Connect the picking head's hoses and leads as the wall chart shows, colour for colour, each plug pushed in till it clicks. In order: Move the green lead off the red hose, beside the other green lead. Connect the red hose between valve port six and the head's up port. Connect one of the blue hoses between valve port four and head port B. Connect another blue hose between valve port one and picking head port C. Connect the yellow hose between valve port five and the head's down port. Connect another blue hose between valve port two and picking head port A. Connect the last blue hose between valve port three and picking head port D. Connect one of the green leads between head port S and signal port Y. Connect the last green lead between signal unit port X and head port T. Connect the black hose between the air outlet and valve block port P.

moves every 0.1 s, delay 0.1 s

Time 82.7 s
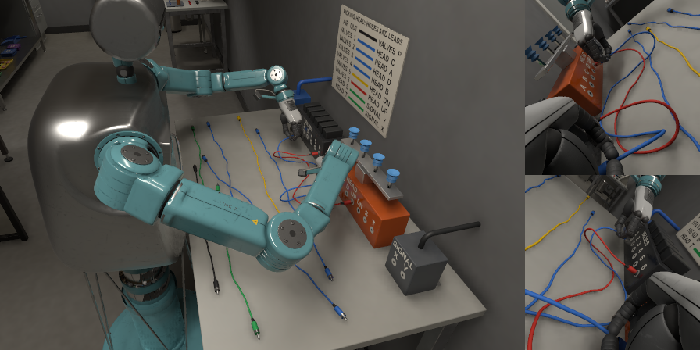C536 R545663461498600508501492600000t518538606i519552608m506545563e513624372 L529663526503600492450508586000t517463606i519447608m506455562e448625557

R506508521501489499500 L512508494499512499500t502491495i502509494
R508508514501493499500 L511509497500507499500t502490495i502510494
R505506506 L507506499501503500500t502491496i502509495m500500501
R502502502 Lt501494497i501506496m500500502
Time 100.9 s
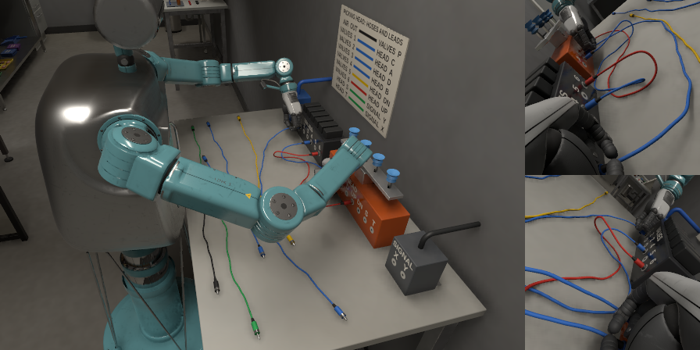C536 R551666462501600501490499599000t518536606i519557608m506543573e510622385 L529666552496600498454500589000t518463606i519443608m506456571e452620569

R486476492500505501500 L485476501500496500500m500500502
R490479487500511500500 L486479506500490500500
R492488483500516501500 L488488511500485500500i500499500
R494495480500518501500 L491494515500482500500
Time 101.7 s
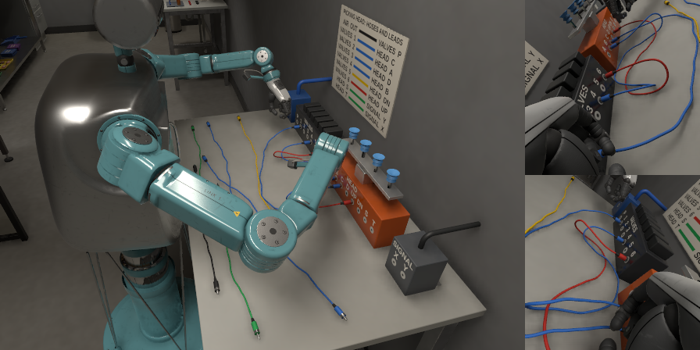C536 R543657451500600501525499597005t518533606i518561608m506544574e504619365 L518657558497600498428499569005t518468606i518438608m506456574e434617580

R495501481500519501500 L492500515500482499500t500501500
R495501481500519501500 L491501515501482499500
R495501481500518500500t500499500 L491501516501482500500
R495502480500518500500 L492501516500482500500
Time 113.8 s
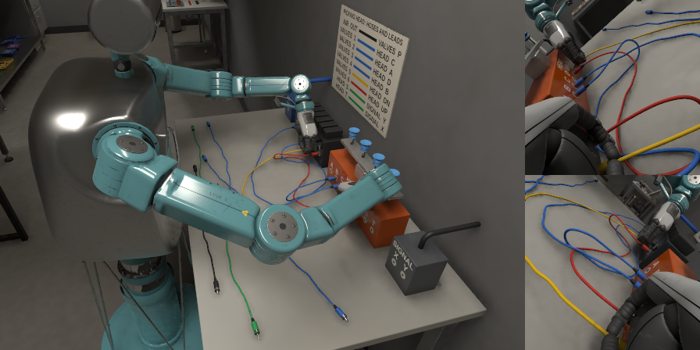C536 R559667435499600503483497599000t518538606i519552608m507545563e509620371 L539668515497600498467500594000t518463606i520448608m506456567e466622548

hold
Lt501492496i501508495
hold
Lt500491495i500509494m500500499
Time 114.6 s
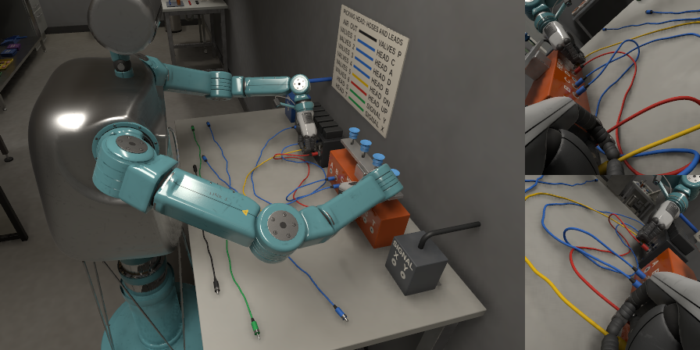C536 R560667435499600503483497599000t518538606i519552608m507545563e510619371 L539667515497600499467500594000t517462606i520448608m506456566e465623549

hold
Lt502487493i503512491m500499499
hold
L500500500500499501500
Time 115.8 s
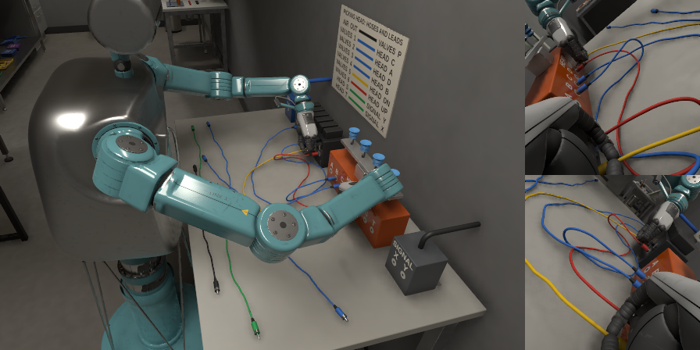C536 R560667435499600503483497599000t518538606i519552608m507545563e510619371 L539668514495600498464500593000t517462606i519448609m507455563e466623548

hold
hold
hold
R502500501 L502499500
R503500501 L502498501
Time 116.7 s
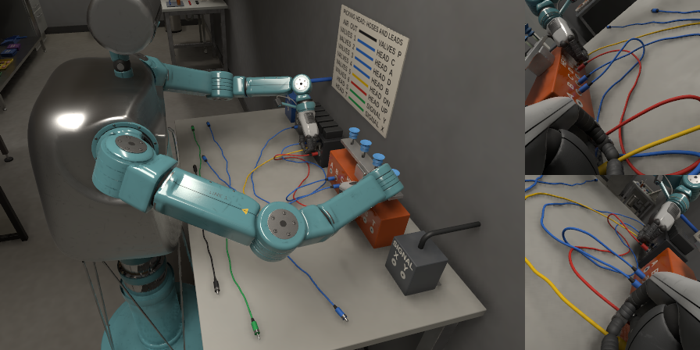C536 R560667436499600503483497599000t518538606i519552608m507545563e510619372 L540667515495600498464500593000t517462607i519448609m507455563e467622547

R508500501 L508499502
R510499502 L510499503
R512499502 L511499504
R511500502 L510499504
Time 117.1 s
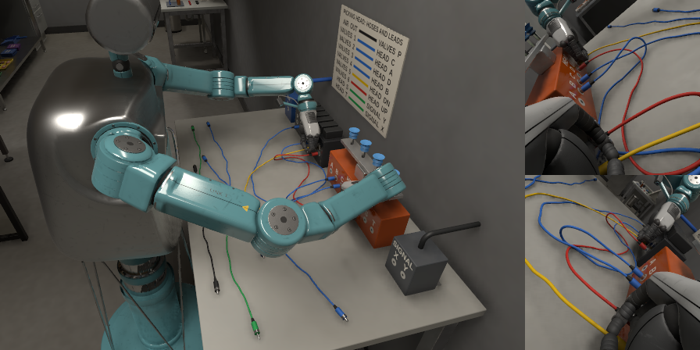C536 R562667436499600503483497598000t518538606i519552608m507545563e510619374 L542667515495600498464500593000t518462607i519448609m507455563e468621545

L509499503
hold
hold
hold
R504499501 L504500502
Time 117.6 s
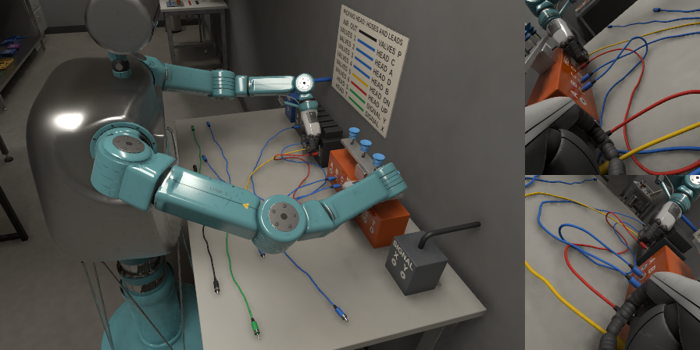C536 R562667436499600503483497598000t520538606i519552608m507545563e511618376 L542667515495600498464500593000t519462607i519448609m507455563e470621544

R500500501 L500500501t500486492
R499500500t499510495i502491494m500500502 L499500500t500490494i502509493m500500502
R498500500t499504498i501499497m500499504 L498500500t499496498i500501497m500501507
R495500499t499500500i500504499m500499509 L495500499t499500500i500496499e495500507
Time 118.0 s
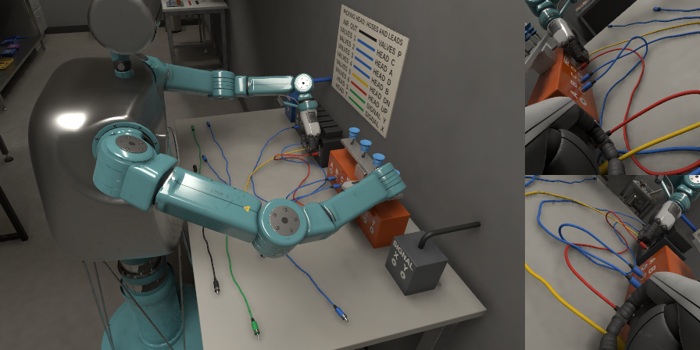C536 R562667436499600503483497599000t519538606i519552608m507545563e510619374 L542667515496600498464500593000t519462607i519448609m507455563e468621546

R490499498t499499501i500504500m500499506e497500488 L490500498m500501509e491501511
R484496497t499495501i498507500m500500506e495500482 L484497496t500505500i499493499
R483492496t499496500i499504500m500500504e494499480 L482493496t500503500i499497500m500501503
R485484494500501500500t500496500i499504500m500500502 L483484498500497500500t500505500i499496500m500499501
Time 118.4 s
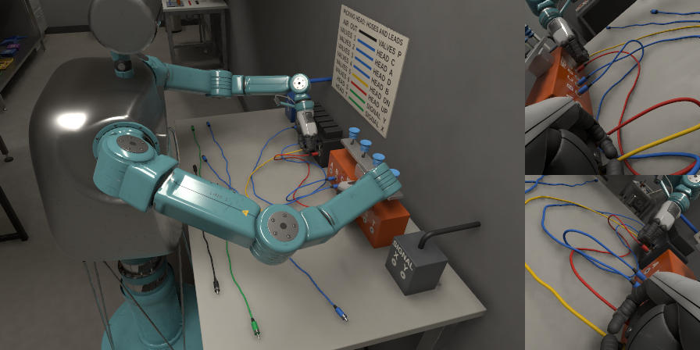C536 R558666435499600503483497599000t518537606i519557608m507543571e509619369 L538666514496600498464500593000t517463606i519443608m507457573e465622550

R488477492500504501500m500500502 L485477501500494501500i500498500
R492479489500508501500 L485479506500489501500
R497486487500512501500t500499500 L485488510501484502500
R499493486500514500500 L485495511501481502500i500499500
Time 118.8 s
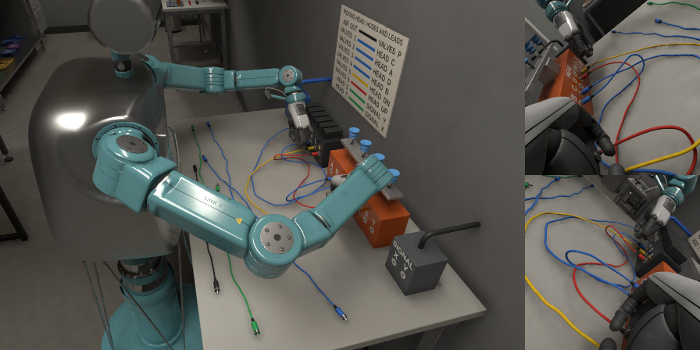C536 R553658432499600503489497599004t518533606i518561608m507543574e507617360 L531659515496600498456500590005t517467606i518439608m507456574e458621557

R500496486500514500500 L487496511501481502500
R500497486500514500500 L487497512501481502500
R500497486500514501500t500499500i500501500 L487499513501481502500t500501500
R500498486499514501500 L487500512501481502500
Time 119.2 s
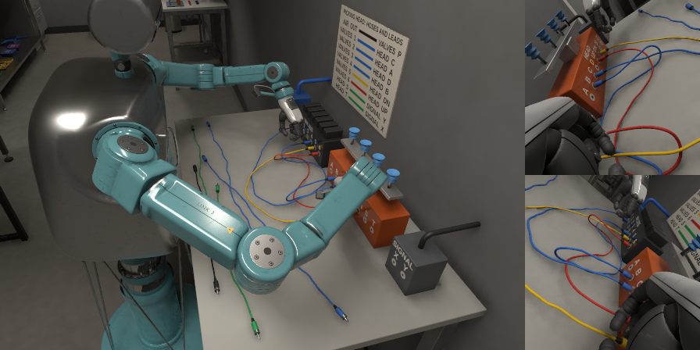C536 R553656426500600503509497600005t518533606i518561608m507543574e503616352 L525657519493600499433497574005t517467606i518438608m507456574e449621564

R500498486499513500500 L487500512501481502500
R500499486500513500500 L487500512501481501500
R501499486500514500500 L487501513501481501500
R501500486500514500500 L487500513501481502500
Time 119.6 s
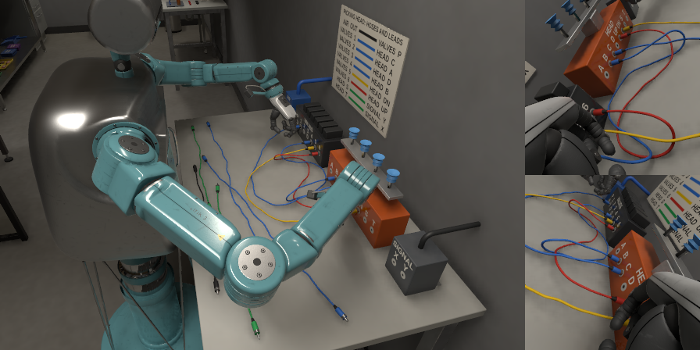C536 R553655420500600502529498596006t518532606i518562608m507543574e499615345 L520657525492600498415494553006t517468606i518438608m507456574e440620569

R500500486500514500500 L487501512501481502500
R500500486499514500500 L487501512501481502500
R500499486499514500500t500499500i500501500 L487501513501481502500t500501500i499499500
R501500486500514500500 L487501514501481502500
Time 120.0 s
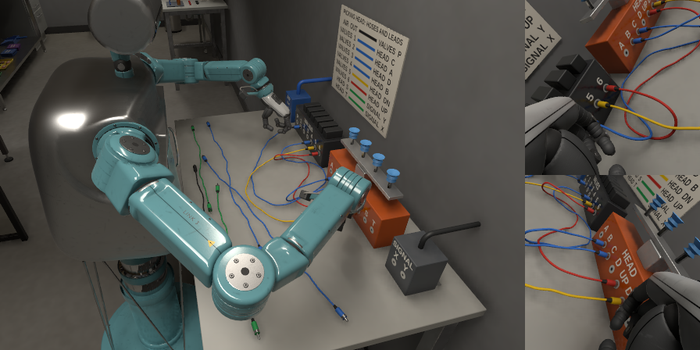C536 R553655414500600502548499588006t518532606i518562608m507543574e495614339 L514657530490599497404491527006t517468606i518438608m507456574e433618573

R501500485500513500500 L486501513501481502500i500499500
R500500484499513501500 L485502513502481502500
R500500483499514501500e491492489 L485502515502481501500
R501501481500514500500 L484502516501481502500
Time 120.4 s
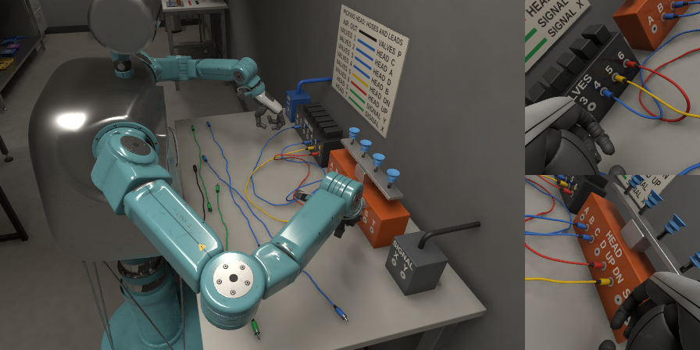C536 R554655408500600501564499576007t518531606i518563608m507543574e491612335 L508657535489599495401489499007t517469606i518437608m507456574e427616575

R501501480500514500500 L483502516501481502500
R501502478499514500500 L481504518501482502500
R501502475499513500500t500499500 L479505520501482502500t500501500
R501503473500511500500 L478505521501485502500
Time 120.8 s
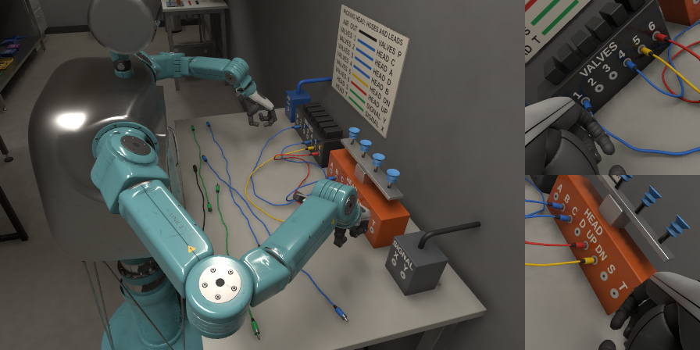C536 R554656400500600500579500561007t518531606i518563608m507543574e487609330 L501659542488599494405487472007t517469606i518437608m507456574e421614577

R501503473500508500500 L479505520501490501500
R501503482 L486504513501495501500
hold
hold
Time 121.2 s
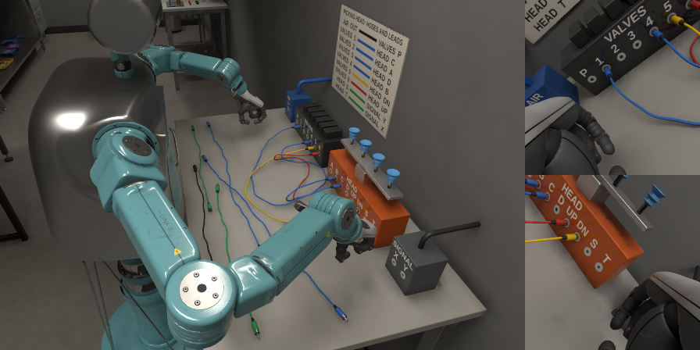C536 R554657390500600501586500552008t518530606i518563608m507543574e482607326 L493661550488599493411486457008t517470606i518437608m507456574e412609579

R500500500
hold
hold
B499500500
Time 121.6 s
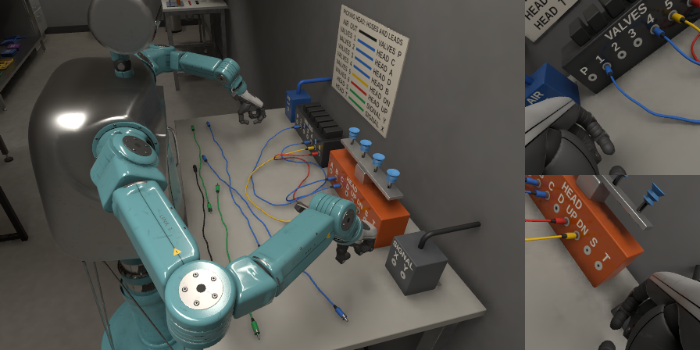C536 R554657389500600500585500552008t518530606i518563608m507543574e482607326 L492661550487599493411485457008t517470606i518437608m507456574e412609579

B493497500
B482491500
B469485500
B458480500
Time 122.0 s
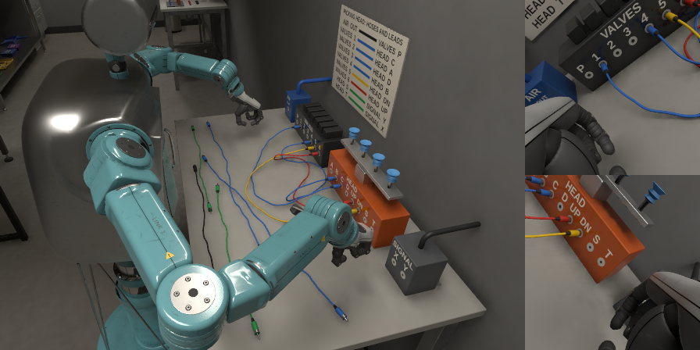C536 R550657386500600500585500552008t518530606i518563608m507543575e479607324 L489661547487599493411485457008t517470606i518437608m507456574e410609576

B451477500
B447475500
B446474500
B448475500
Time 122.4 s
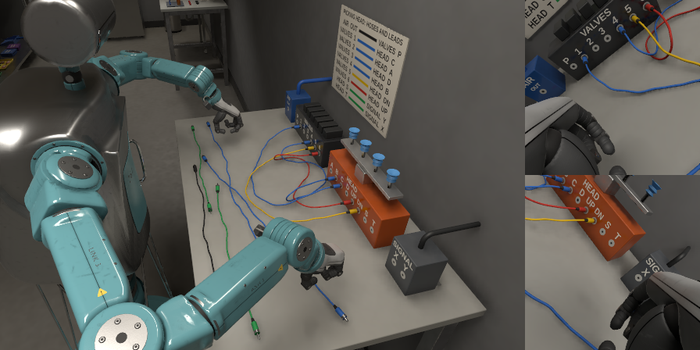C536 R531657371500600500585500552008t518530606i518563608m507543575e461607309 L470661531487599493411485457008t517470606i518437608m507456574e392609562

B454478500
B464482500
B475488500
B487494500
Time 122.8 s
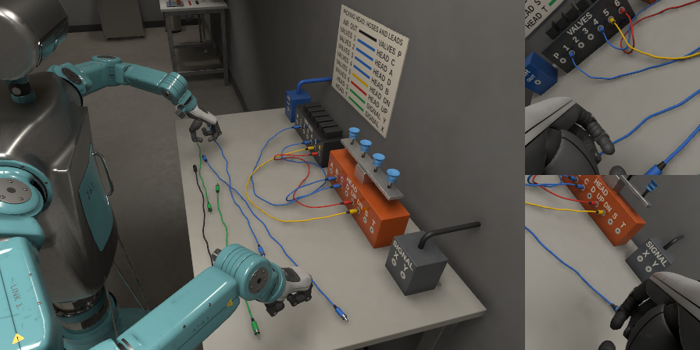C536 R515656357500600500585500552008t518530606i518563608m507543574e444607295 L453660517487599493411486457008t517470606i518437608m507456574e375609547

hold
hold
hold
hold
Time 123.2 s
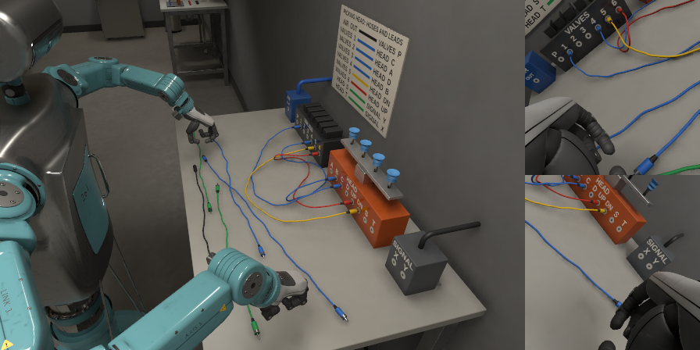C536 R514657356500600500585500552008t518530606i518563608m507543575e441607292 L452661516487599493411485457008t517470606i518437608m507456574e372609545

hold
hold
R502500501
R509501502
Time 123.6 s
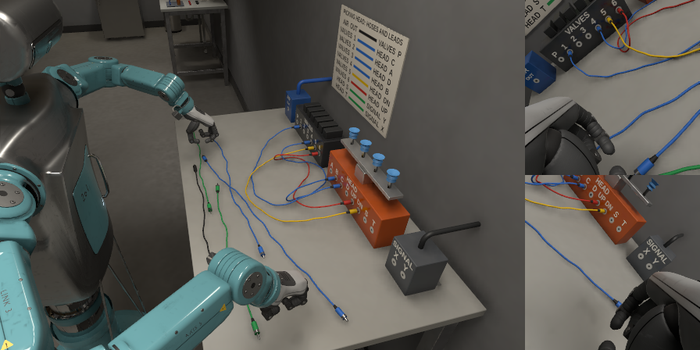C536 R514657356500600500585500552008t518530606i518563608m507543575e441607292 L452661516487599493411485457008t517470606i518437608m507456574e372609545

R519501505 L500501500
R530503508 L500502500
R537504510 L500502500
R541505511 L500502501
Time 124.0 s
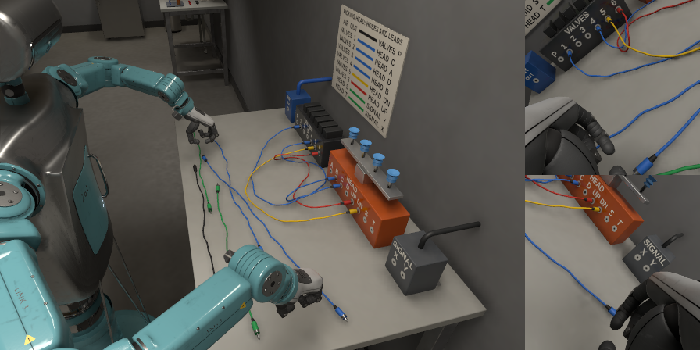C536 R523658358499600500585500552008t518530606i518563608m507543575e446610297 L452661516487599493411485457008t517470606i518437608m507456574e372609545

R542506511 L500503501
R539507510 L500503501
R534507509 L499503500
R527507507 L499502500
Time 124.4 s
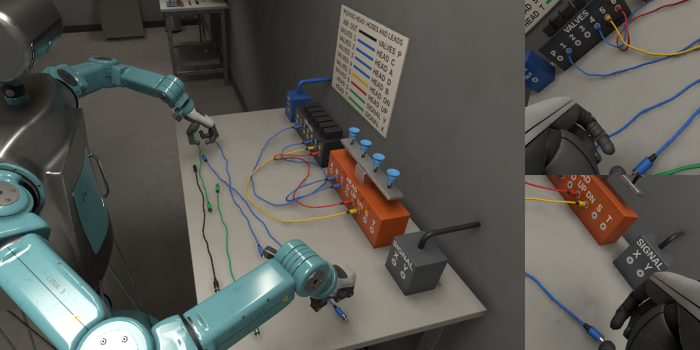C536 R540660363499600501585501552008t518530606i518563608m507543575e458614310 L452662516487599493411485457008t517470606i518437608m507456574e372609545

R521506506 L500502500
R512504503 L500501500
hold
L500500500500499500500
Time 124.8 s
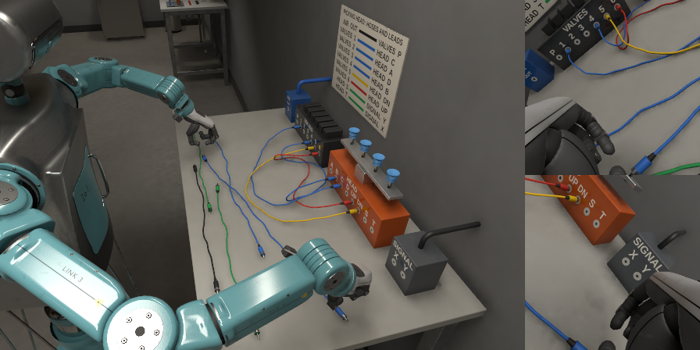C536 R547662365499600500585500552008t518530606i518563608m507543575e463615319 L452663516487599493411485457008t517470606i518437608m507456574e372609545

L500500500
R500501500 L500500500
hold
hold
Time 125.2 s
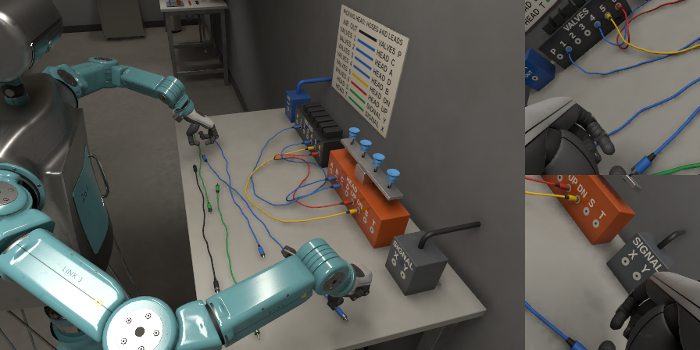C536 R547662365500600500585500552008t518530606i518563608m507543575e463615319 L452663516487599493411485456008t517470606i518437608m507456574e372609545

R501500500
hold
hold
hold
R498507504 L502507496t500499500
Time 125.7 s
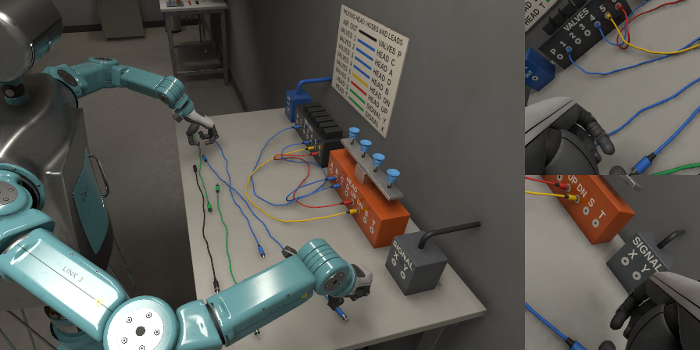C536 R547662365500600500585500552008t518530606i518563608m507543575e463615319 L452663516487599493411485456008t517470606i518437608m507456574e372609545

R495515507i500499499 L504514491
R494521509t500501500 L506520489501499500500t500498499i500503499
R494523509 L506522489t500499500i500501500
R495522507e498506502 L504522491
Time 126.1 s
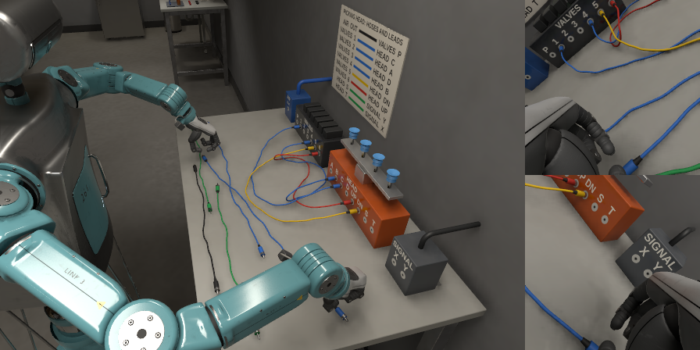C536 R545669367500600500585500552007t518530606i518562607m507543574e462618319 L454669513487599494412486456006t517469606i518438607m507456574e374614544

R496520505 L503519494
R498514502 L502514498500499499500
R499511501 L500511499
R500506500 L500506499
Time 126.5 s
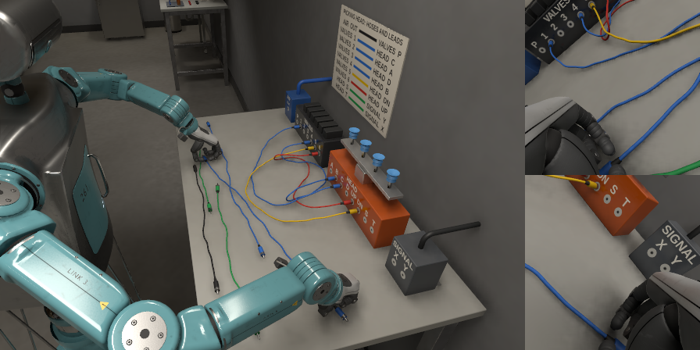C536 R544676369500600500585500552007t518531606i518562607m507543574e462620321 L455676511488599494412486455006t517468606i518438608m507456574e376619542

R500503500
hold
Rt500502500i500498500 Lt500498500i500502501
Rt500505500i501496501 Lt500496500i500504501
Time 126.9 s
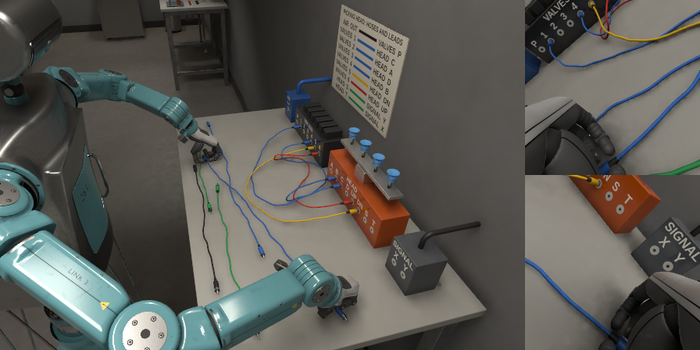C536 R544677369500600500585500552007t518531606i518562607m507543574e462621321 L455677511488599494412487455006t517468606i518439607m507456574e376619542

L499502500t500496500
Ri501496500 Lt500496500i500504500
Rt500502500i500495500 L499502500i500504500
Ri500495500 Lt500498500i500504501
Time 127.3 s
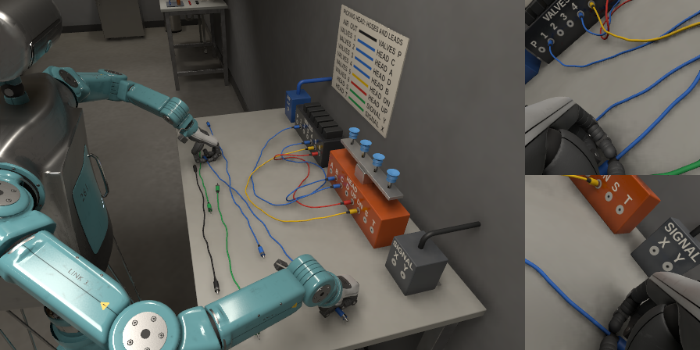C536 R544677369500600500585500552000t518536606i519558608m507543575e462621321 L455677511488599494412487455000t518464606i519444607m507456574e376619542

Rt500502500i500496500 Lt500503500i500502501
Rt500499499i500499499 Lt501498498i501502499m500500499
Rt500506496i501494496m500500497 Lt501492495i501506496m500500497
Rt501511494i502490494 Lt502487493i502509494
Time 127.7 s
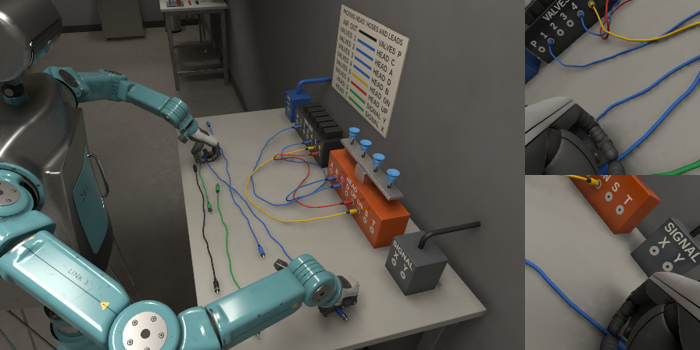C536 R544677369500600500585500552000t518536606i519554607m507543574e462621321 L455677511488599494412487455000t518464606i519446607m507456573e376619542

Rt501512494i502489494m500500497 Lt501488494i502511494m500500497
R500499500t501508496i501493496m500500497 L499500500m500500497
R500498500t500504498i500495498m500500497 L500499500m500500497
R500497500m500500497 L500499500t501489494i502511493m500500497
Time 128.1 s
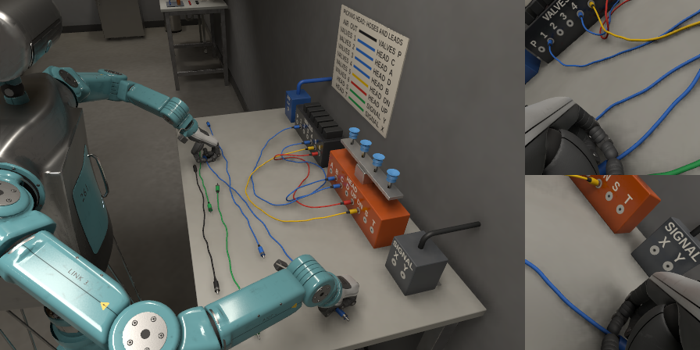C536 R544677369500600500585500552000t518538605i519553607m507544570e462621321 L455677511488599494412486455000t518462605i519447607m507456569e376619542

R500497500500499500500m500500497 L500498500t501492496i502508495m500500497
R500493501t501505498m500500497 L500492499500501500500t501495498i501505497m500500497
R499486502500499500500 L501486498501502499500m500500497
R497479505500497500500m500500497 L503479494502504496500m500500497
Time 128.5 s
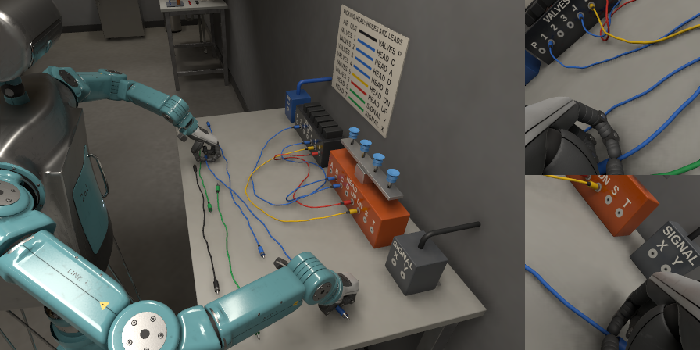C536 R544675370500600500585500553000t517537606i519553607m507544567e462621321 L455675511488599494412486455000t518462605i522447608m507456566e376619542

R495474509500494500500 L504474490503505494500t501495498m500499498
R493473511500492500500 L504473488503507492500
R493477511500492500500m500501498 L504477488503507492500
R495486508 L503486492502505495500
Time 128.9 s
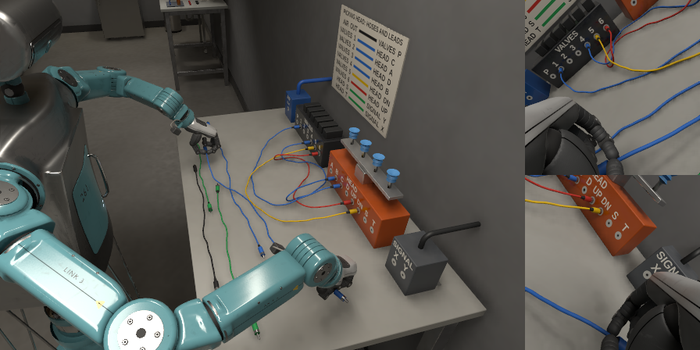C536 R541664373500600500580500560000t517537606i519553607m507544564e462617319 L457664507497600499407497463000t517462606i520447608m507455563e376616543

L502495496
hold
hold
hold
R491500498
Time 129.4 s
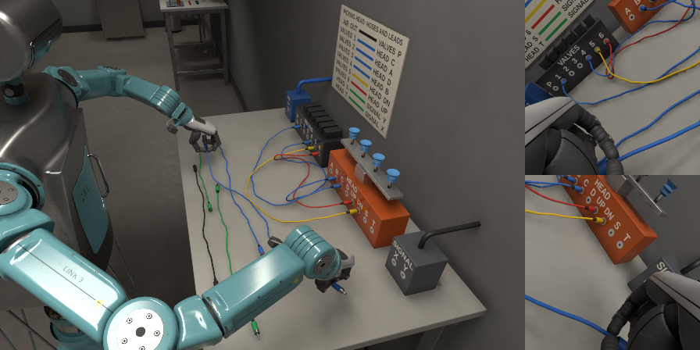C536 R541662375500600500579500562000t517537606i519553607m507545563e463616319 L458662505500600500406500465000t517462606i520447608m507455563e377616543

R481499495 L500499500
R472499492
R467498491t501507497i501493497 L500498500
R464498491t501508496i501492496 L500498500
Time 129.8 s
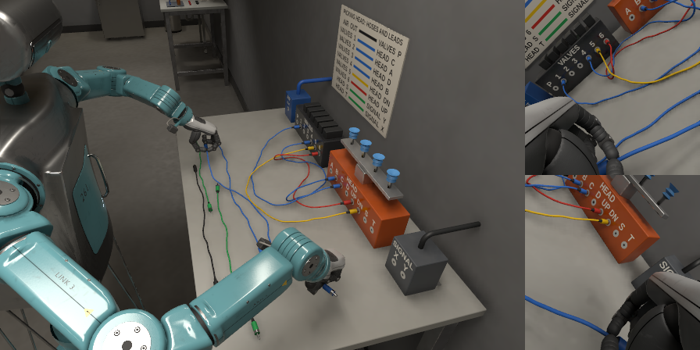C536 R534662373500600500579500562000t517537606i519553607m507545563e459616313 L458662505500600500406500465000t517462606i520447608m507455563e377616543

R464498491t501510495i502491495 L500498500
R467499492t501511494i502490493e481490476 L500498500
R472499494t502512494i503489493
R484499496t502513493i503488492
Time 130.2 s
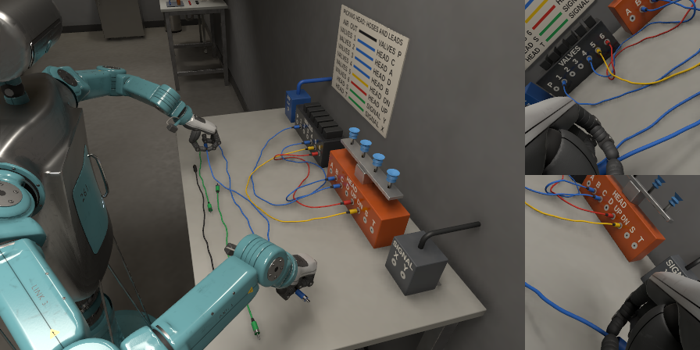C536 R519661369501600500579499562000t517538606i519552608m507545563e450614302 L458661505500600500406500465000t517462606i520447608m507455563e377616543

Rt502511494i502490493
R500500500t501510495i502491495
Rt501506497i501494497 L500500500
hold
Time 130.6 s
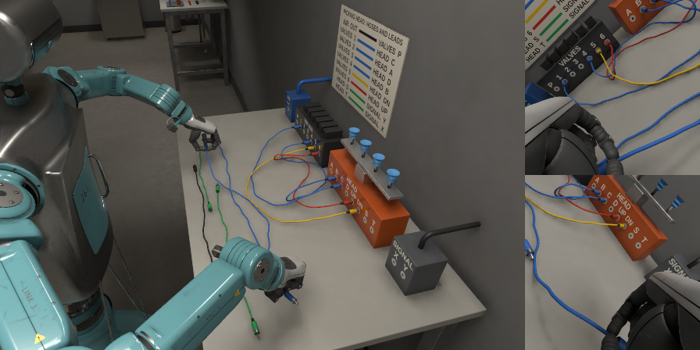C536 R515661368500600500579500562000t518538606i519552608m507545563e448612299 L458661505500600500406500465000t517462606i520447608m507455563e377616543

Rt501506497 B503502500
B510508500
B520516500
R501501502 B530524500
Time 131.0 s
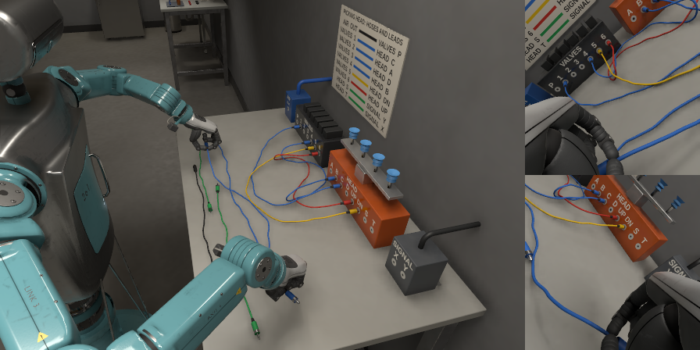C536 R516661369500600500579500562000t517538606i519553608m507545563e449612301 L459661507500600500406500465000t517462606i520447608m507455563e378616545

B538530500
B544534500
B547537500
B549539500
